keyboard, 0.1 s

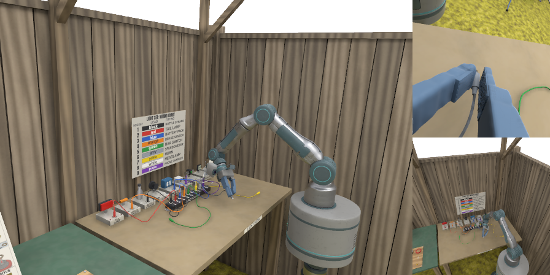R 166 690 1585, 32 67 -67, -81 -17 -56, 10. Base. Camera 1619, 1 23 97, 100 -5 0

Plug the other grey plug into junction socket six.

> a12 r5 w8 i3 q1 j2 x5
